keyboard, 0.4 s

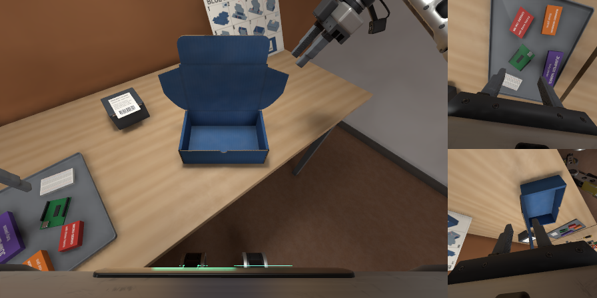R 195 225 449, -50 87 0, 0 0 -100, 40. L -456 347 122, 3 100 2, -76 4 -64, 66. Base. Head 0 55. Camera 480, 0 82 57, 100 0 0

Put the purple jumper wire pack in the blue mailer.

L> a60 f45 s37 k4 q6 l2
